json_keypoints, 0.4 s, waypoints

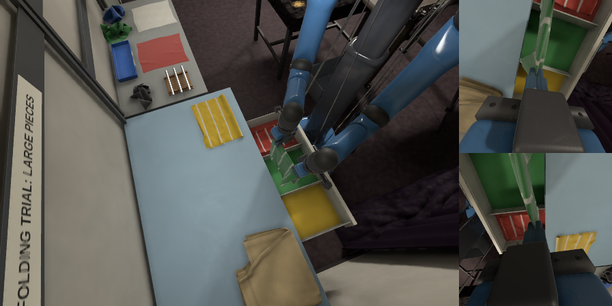R 481 -43 961, 6 -3 -100, 92 -38 6, 3. L 536 95 961, -2 -21 -98, -92 38 -6, 3. Base. Camera 923 110 1826, -28 -30 -91, -67 74 -4
{"right": {"points": [474.1, -39.8, 1080.9, 470.2, -38.3, 960.4, 491.8, -47.3, 961.9]}, "left": {"points": [539.5, 121.1, 1078.6, 525.7, 99.8, 960.7, 547.3, 90.9, 962.1]}, "base": [0.0, 0.0, 0.000]}

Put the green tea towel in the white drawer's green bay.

{"right": {"points": [465.6, -33.7, 1050.2, 459.5, -30.6, 930.0, 477.0, -40.2, 930.5]}, "left": {"points": [548.0, 119.8, 1048.2, 529.9, 101.5, 930.6, 547.4, 91.9, 931.1]}, "base": [-0.1, 0.1, 0.000]}
